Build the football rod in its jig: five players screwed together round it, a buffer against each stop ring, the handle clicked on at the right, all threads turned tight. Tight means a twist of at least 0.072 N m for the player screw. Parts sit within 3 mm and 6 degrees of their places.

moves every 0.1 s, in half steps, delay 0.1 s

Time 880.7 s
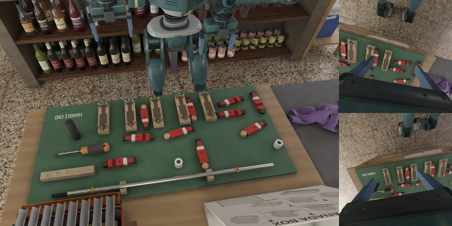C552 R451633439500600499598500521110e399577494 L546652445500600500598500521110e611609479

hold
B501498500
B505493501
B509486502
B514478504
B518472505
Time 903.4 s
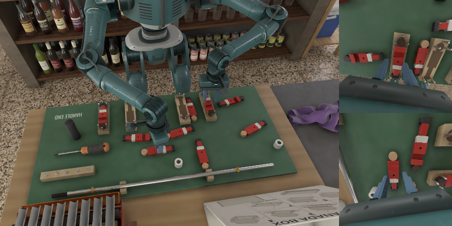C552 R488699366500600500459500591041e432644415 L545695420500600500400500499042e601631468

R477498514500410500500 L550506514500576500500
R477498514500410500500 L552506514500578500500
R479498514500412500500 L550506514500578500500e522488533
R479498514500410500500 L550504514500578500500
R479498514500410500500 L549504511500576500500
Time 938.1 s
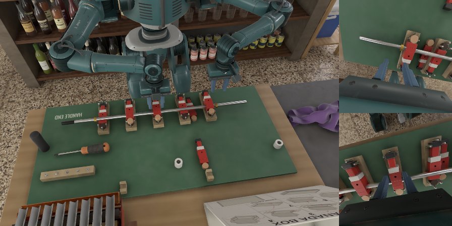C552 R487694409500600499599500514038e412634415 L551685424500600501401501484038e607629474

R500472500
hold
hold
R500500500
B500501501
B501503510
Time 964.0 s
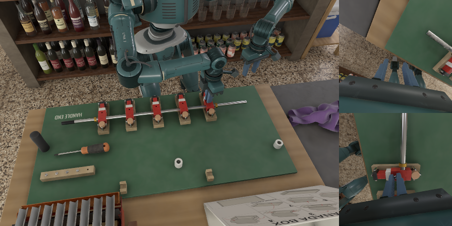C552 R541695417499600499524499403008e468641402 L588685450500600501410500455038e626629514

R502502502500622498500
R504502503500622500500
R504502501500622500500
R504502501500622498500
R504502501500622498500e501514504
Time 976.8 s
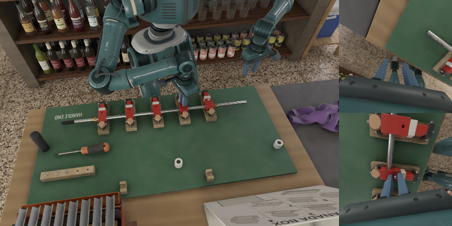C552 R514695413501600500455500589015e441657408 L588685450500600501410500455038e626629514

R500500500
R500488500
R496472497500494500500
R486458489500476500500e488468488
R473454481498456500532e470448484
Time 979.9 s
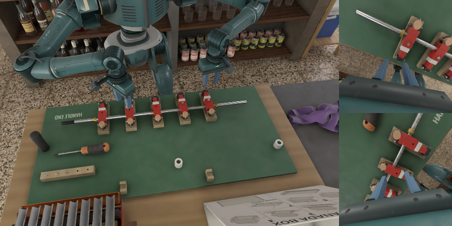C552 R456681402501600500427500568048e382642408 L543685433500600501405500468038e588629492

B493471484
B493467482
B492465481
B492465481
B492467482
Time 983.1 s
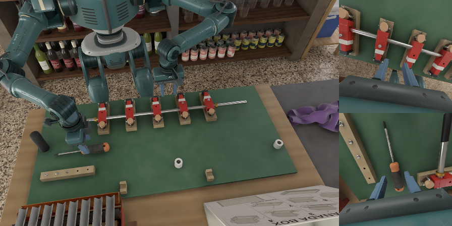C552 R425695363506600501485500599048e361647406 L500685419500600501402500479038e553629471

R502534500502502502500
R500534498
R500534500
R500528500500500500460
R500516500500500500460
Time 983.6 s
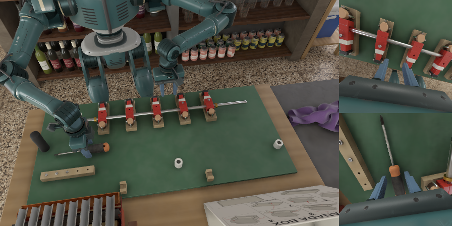C552 R425703363505600501487499599048e362650407 L500685419500600501402500479038e553629471

R502506500498500500460
R500500500500500500464
R500500500
R500500500500500500500
hold
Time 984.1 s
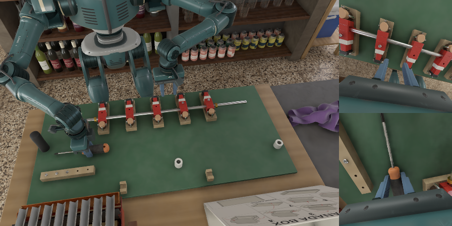C552 R425705363505600501487499599030e363651407 L500685419500600501402500479038e553629471

hold
L496498497500500502514
L482490486497498507500
L462480473493494517500
L434466453488490530500
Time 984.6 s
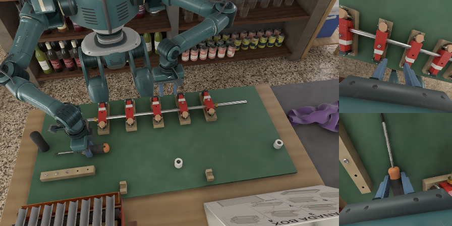C552 R425705363505600501487500599030e362651407 L499684418498600500402498479049e553629471

R500496500 L412452437484486542500
R500478500 L398444426481484549500
R502454502501498496500 L394440423480484551500
R514420513508486477500 L394438425480484551500
R524394523516474456500 L394434423480484551500
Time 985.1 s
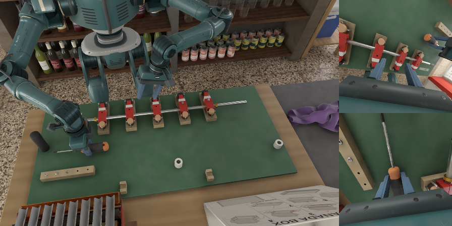C552 R425701363506600501486500599030e362649407 L477672402464592484413461471052e548632464

R531380532519464441500 L398436424481484549500
R534382537520460435500 L406440427481484547500e464518467
R527406531519466444500 L427454444485486538500e472516476
R518430522514476460500 L449466460489490528500
R510466512508488481500 L473482479
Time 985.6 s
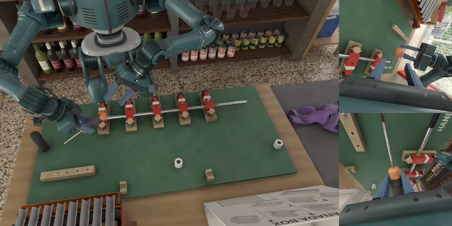C552 R433673371547585523457499590030e354647408 L452657383434566464441425470052e539637456

R505488505
hold
R500500500500500500500
hold
hold
hold
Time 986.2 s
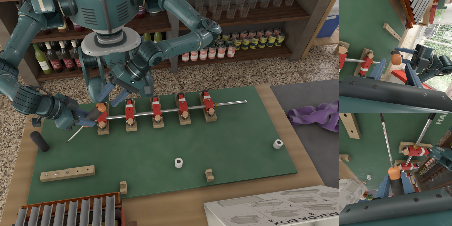C552 R434669372553580529452500588030e355647408 L449654381431561461446421470052e537639454

L485510491500502502500
L469522482
L458532476
L457534478
L461534480
L467530482
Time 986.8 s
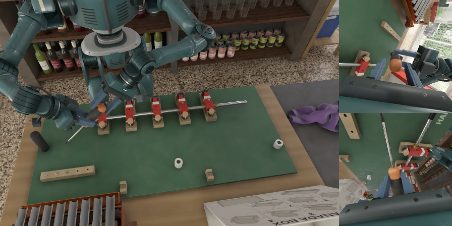C552 R434669372553580529452500588030e355647408 L441660376430561462447420471052e531641450

L480518488
L493506497500500500460
L500500500500500500460
L502498500500500500460
L502498500500500500461
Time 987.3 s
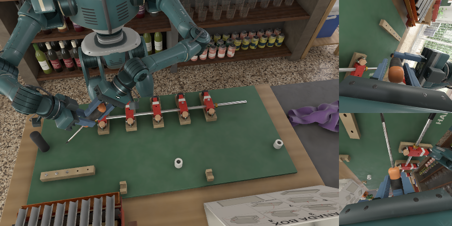C552 R434669372553580529452500588030e355647408 L437664374430561462447421471039e526643448

hold
hold
R498500500500500500518 L500500500
hold
hold
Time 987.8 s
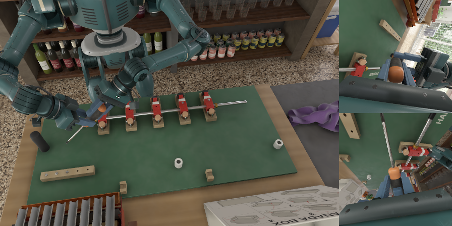C552 R434669372553580529452500588034e355647408 L437664374430561462447421471029e526643448

hold
R500498500
R491484494
R480468488 L502496500
R474460485 L513488507
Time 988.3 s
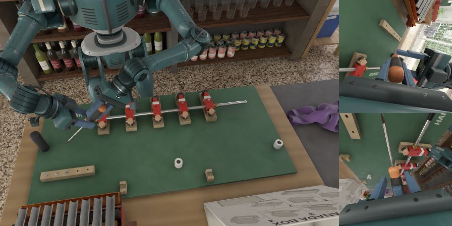C552 R432667371553580529452500588048e354647407 L437664374430561462447421471029e526643448

R474466485500498500469 L526478515
R479490484494484501500 L537474519502496500500
R481518480485466503500 L549474521506490499500
R477546469474442507500 L574482528517478495500
R470562456464420507500 L599490537526464491500
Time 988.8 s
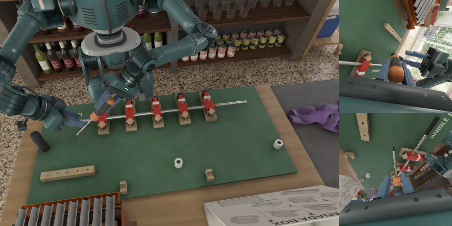C552 R426664367547582531439505579024e355642406 L446659378433562461448422466029e533641452

R465572447460408509500 L618494545533456488500
R462576442458404508500 L625494548535452488500
R463578438455402510500 L631494551537450489500
R463576438455400510500 L631494551537448487500
R465572436457402510500 L628492553537448487500
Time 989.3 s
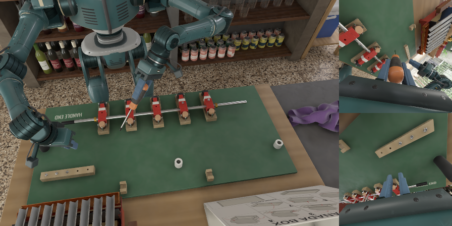C552 R417683353515596525401514503017e368638402 L477657390457580459464443426029e549631465

R469568439460410509500 L628492553537450487500e533460551
R477554451468430506500 L628492555537450487500
R482538466477450504500 L630492555537448487500
R491520482487474502500 L630492557535448486500
R497506493494490501500 L630490557535450486500
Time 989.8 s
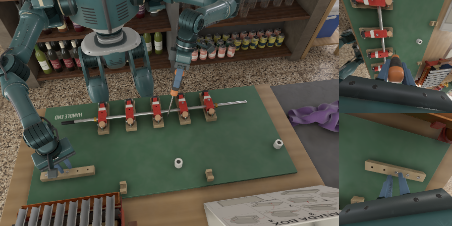C552 R410697341499600501419500441017e370640402 L510655405483595474499473404029e557623479

L626490556537450489500
R500500500 L618490553535452488500
L594492542528462491500
L565494531520474494500
L534498517511486496500
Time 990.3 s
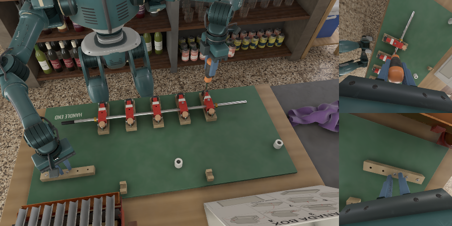C552 R410697340499600500420499440017e369640403 L539652417498600497536498407029e561619487

L513498507
L502498500
hold
hold
R504500501 L504516501500490498500
R506500501 L510530502500480498500
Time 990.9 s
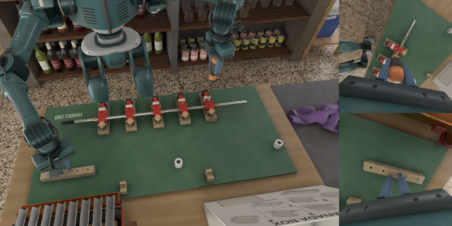C552 R410697340499600500420499440017e369640403 L542652419499600500540501408029e561619488

L510532502500484500500
L504524501500500500500
L500514500500546500500
L500512498500586498500e500496502
L500512498500570500500e500498500
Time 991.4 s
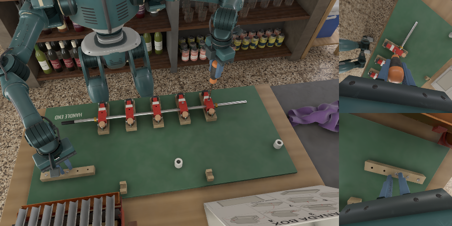C552 R411697340499600500420499440017e370640403 L543657419500600500537500407029e561620489

hold
hold
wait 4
R502500498
hold
hold
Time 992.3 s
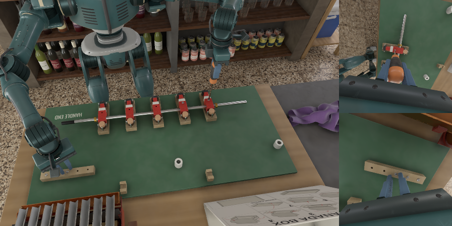C552 R411697340499600500420499440017e370640402 L543657419500600500508500400029e561620489

hold
R500508498 L500512500502550498500
R500516498 L500512498502600498500
R498522498 L500512498502624498500
R498520498 L500512500502624500500
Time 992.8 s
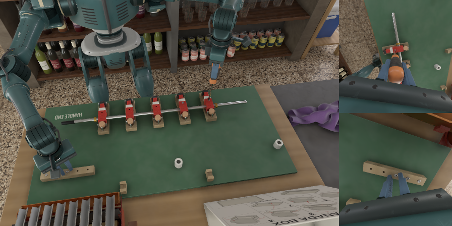C552 R411699340499600500420499440017e370641403 L542657419500600500464500407029e561620489

R500514500 L500512502502624498500
R500506500500500500483 L500512502502624498500e500500500
R500504500 L500512502502626498500e500500500
L500512502502624498500
L500512502503624496500
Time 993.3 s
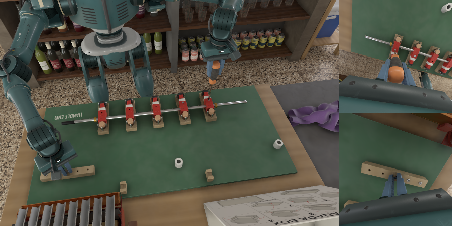C552 R411701340500600500420500440008e370641403 L542657419499600499401499489029e561620489

L502512502503626496500
L504512503503626496500
L504512503503624496500e500498502
L504512503503624496500
R500500500 L504512503503624496500
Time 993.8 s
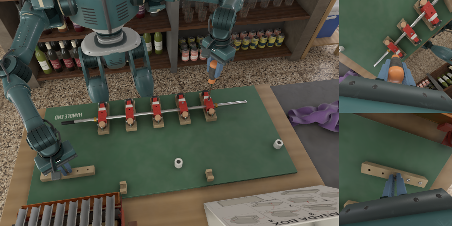C552 R411701340500600500420500440007e370642403 L541657419499600499445500583029e561621489

R500484500 L506512503503626496500
R502462500502498500500 L506512503501624496500
R511444508502486500500 L506512503501624496500
R523442519500470500500 L506512501501626496500
R542462536500442500500 L506512499501624496500e500496502
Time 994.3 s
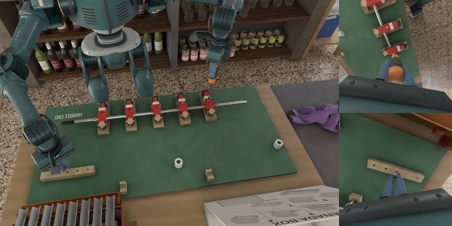C552 R411694341500600500422500437007e369639402 L542657420499600500540501592029e561621490

R559486554500416500500 L506512499500622498500
R571498564502400500500 L506512499500624498500
R575500567502394500500 L506510499500608498500
R577500567500394500500 L504504499500526498500
R576500569500392498500 L502496498500436498500
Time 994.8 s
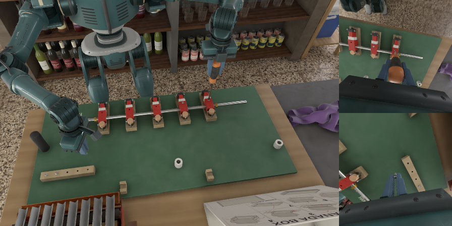C552 R428689356499600500495500400007e369638402 L542657420499600500600501506029e561621490

R576498569502392498500 L500494500499386496500
R575498567502392500500 L500494500499378496500
R575498567500392500500 L498498500498378498500e500496500
R576500569500390500500 L498502500500374500500
R576500569500392498500 L496500499500374500500
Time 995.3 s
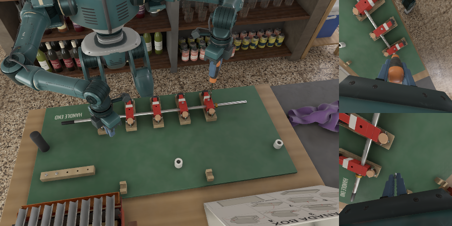C552 R449689374500600500580500440007e378637401 L542656420500600500549500587029e561621489

R574500569502394500500 L498500498498376500500
R576498569500390500500e562502508 L498500498498376500500e500494500
R576498569500390500500 L498500498498374500500
R576500569500392498500 L500500498500374500500
R577498567500394498500 L500500498500376500500
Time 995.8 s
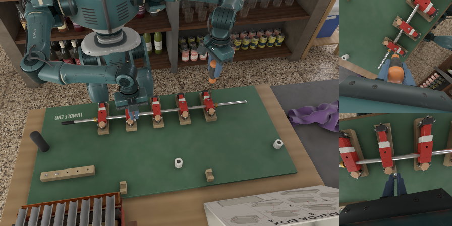C552 R469688392500600500594500533007e393637403 L542656419501600500443501582029e561620489

R574500569500394500500 L500500498498376500500
R569498564500402500500 L500500498498376500500
R555500551500420500500 L500500498498374502500e500496500
R538500534500444498500 L500500498500376502500
R519500518500472498500 L500500498498376502500
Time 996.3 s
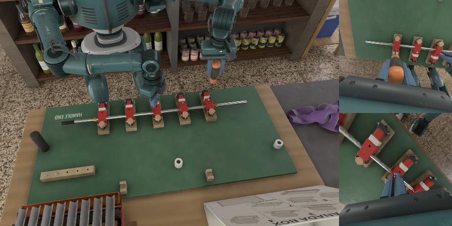C552 R486688407500600500539500592007e410634408 L542656419501600500401501485029e561620488

L502500500498374500500
L504500501500374500500e500492502
R498500500500500500500 L502500500500384500500
L502500500500424500500
L500500500500470500500
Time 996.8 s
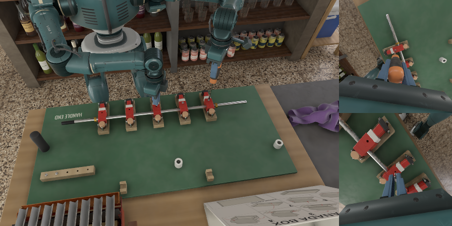C552 R487688409501600500532499595007e412634409 L543656419500600500465500406029e561619489

hold
hold
R500508500 L502500500500450500500
R498516502 L502502502500400500500
R498522502 L502508502500378500500
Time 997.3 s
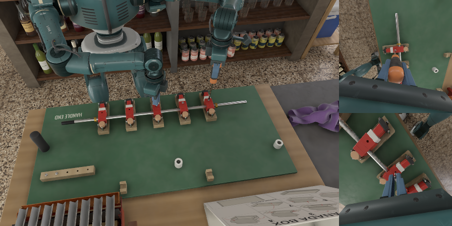C552 R487689409501600501532499595007e412634409 L543656419500600500493500400029e561619489

R500522500 L500514502500392500500
R500520500 L500512500500474498500
R502518500 L500512498500566498500
R502512500 L500512498502614500500
L500512498502618500500e500502500
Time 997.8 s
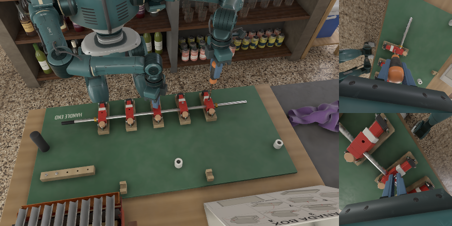C552 R487694409501600501532499595008e412637410 L543657419500600500515500401029e561620489

L500512500502578500500e500500500
Le501500504
L502512500502508500500
hold
hold
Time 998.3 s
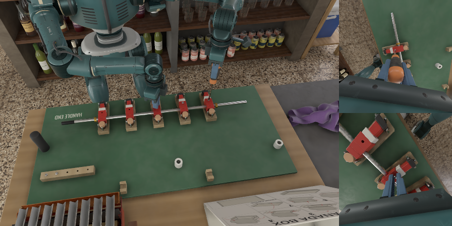C552 R487694409501600500532499595007e412637410 L543657419500600500471500404029e561620489

R500502498500500500510 L500512500502550500500
R500502498500500500505 L500512500502600500500
L500512502502626498500
R502502498500508502483 L500512502502628498500
R502502498500548502500 L500512502502628498500
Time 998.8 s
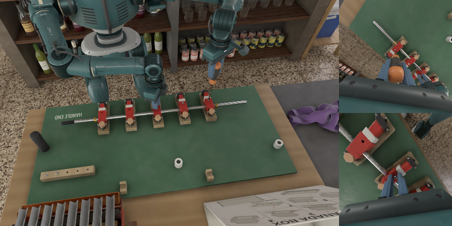C552 R487694409501600501532499595009e412637410 L542657418500600499418500443029e561620489

R501502496498592500500 L500512502502626498500
R501502496498618500500e496516501 L501512504502628498500e502498502
R499502496500622500500 L501512504504628499500e501500504
R499502496500622500500 L503512505504626499500e500502500
R499504496500622500500 L504512503503626496500e500502500
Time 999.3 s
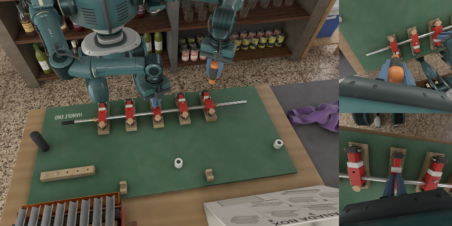C552 R487694409500600500593500537007e412640410 L541657419499600499413500549029e561620489

R499504496498622502500 L503512505503626496500e501504504
R498504498498620502500 L504512503503628496500e500504500
R498504498500622500500 L506512503503628496500e500504500
R498504498500622500500 L506512503503628496500e500504500
R498504498500622500500 L506512503501628496500e501504504
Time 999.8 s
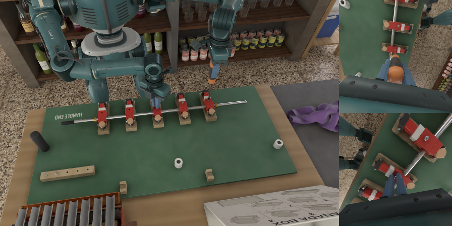C552 R487694409500600500576500435007e412643411 L541657419499600499505501600029e561621489

R498504500500622502500 L508512501501626496500e500498502
R500502500500624500500 L508512500503628496500
R500502500500622500500 L506512499501626496500
R500502500500622500500e504522511 L506512499500628498500
R500502500500622500500 L506510499500612498500
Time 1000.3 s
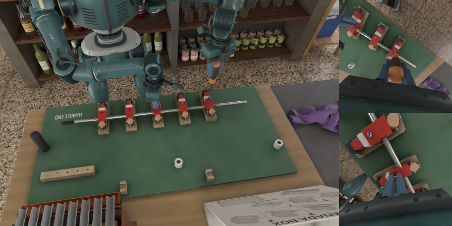C552 R487695409500600499477499403007e412647413 L542657420499600500592501539029e561621490

R502502500502620500500 L504504499500528498500
R502502500502620500500e505510507 L500496500501438496500
R502502500500622500500 L500494500501388496500
R502502500500622500500e502500500 L500494500498378498500
R504502501500624500500e502496498 L500498500498374498500
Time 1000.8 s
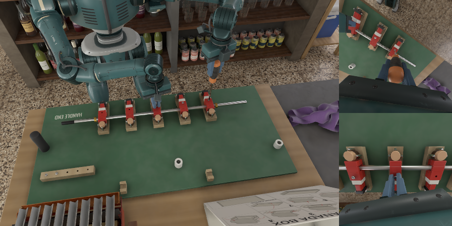C552 R487695409499600500403499475007e413651415 L542656420500600501582500558029e561620489

R504502501500620500500 L498500498498376500500
R502502498500620500500e500498500 L498500498500376500500
R504502499500622498500 L498500498500374500500
R504502499498622500500 L498500498498376500500
R505502497498614500510 L498502498498376500500e500494502
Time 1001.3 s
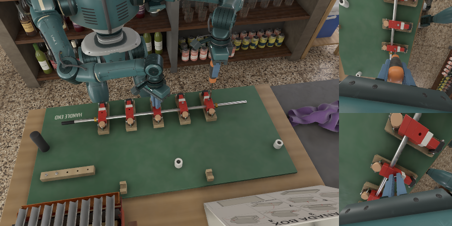C552 R487695409499600501433499574007e413651415 L542656419501600500485500599029e561620489

R505502497500574498508 L500502498498374500500
R502500498500530498500 L502500498500374500500
R500498500 L500500498500376500500
L500500498500376500500
L502500498498376500500
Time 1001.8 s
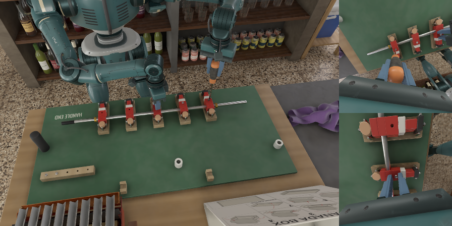C552 R487695409500600500471500596015e414654417 L542656419501600500404501529029e561620489

L502500498498376500500
L502500500498374500500e500494500
R500498500 L502500500500376500500
R496484497500498500500 L502500500500376500500
R489470492500494500500 L502500500500374500500
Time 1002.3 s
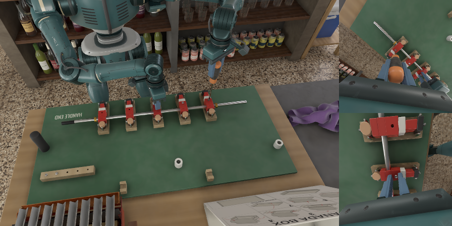C552 R487694409500600500471500596015e414654417 L542656419501600500432501427029e561619489

R468472474500480500500 L502502500498374500500
R442490452500464500500 L502504500498376500500e501496504
R419502432500448500500 L502508502500376500500
R407508421500440502500e410478457 L502514502500392500500
R401510418502436502500e406472460 L502512500500474500500
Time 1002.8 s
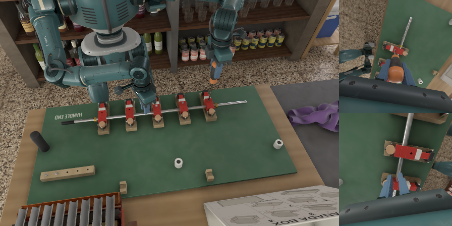C552 R474691398500600500444500583015e404651411 L543657419500600500535500406029e561619489

R401510418502436500500e408478470 L500512498500564498500
R400510416502436500500e412490483 L500512498502614498500
R400510414500436500500e419488489 L498512498500626498500
R400510416500434502500 L500512500502628500500
R402510416500434502500 L500512500502628500500
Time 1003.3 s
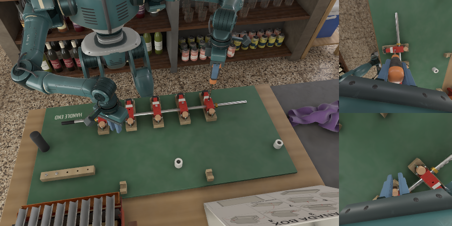C552 R447693376500600500408500539015e381646404 L542657419501600500471500404029e561620489

R402510416500436500500 L500512500502628500500
R400510414500436500500 L500512502502628498500
R400510416500434500500 L500512502502628498500e500500500
R402510416500434500500 L500512502502628498500e500498500
R404508417500436500500 L500512502502628498500e500498500
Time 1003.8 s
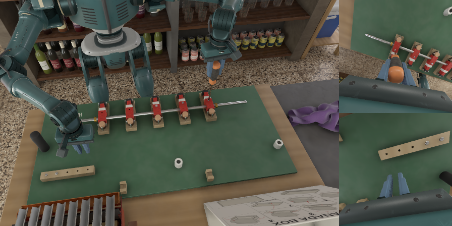C552 R421695355500600501402500482015e366642403 L542657418500600499401500484029e561620489

R411508422498440502500 L501512504502628498500
R428506438498452502500 L501512504502628498500
R451506458500466500500 L503512505502628498500
R476502477500482500500 L503512505503626496500
L504512503503626496500
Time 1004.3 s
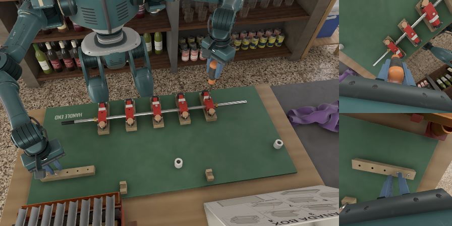C552 R402697339500600500417500444015e363639403 L541657419499600499442500582029e561620489

L506512503503628496500
L506512503502620498500
L506512503500578498500
L504512501501532496500
hold
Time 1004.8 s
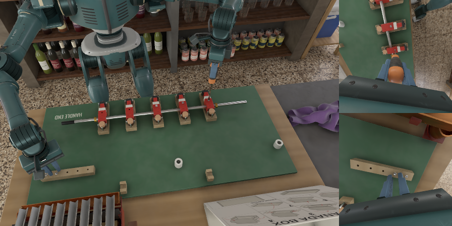C552 R401697339499600500418499443015e363638403 L542657420499600499527501596029e561621490

hold
R502510500500498500500 L506512501500552498500e500494502
R502518498 L508512501500602498500
R502522498 L508512501500624498500
R504520499 L506512499501626496500
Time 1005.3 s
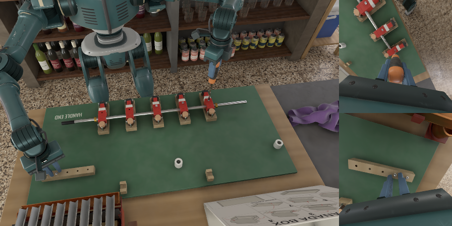C552 R402699339500600500418499442015e364639403 L542657420499600500566501575029e561620490

L506512499501628496500
R502506498500500500484 L504510499500610498500
L504504499500528498500
R498504498 L502496498500438498500
L500494498500388498500e500488502
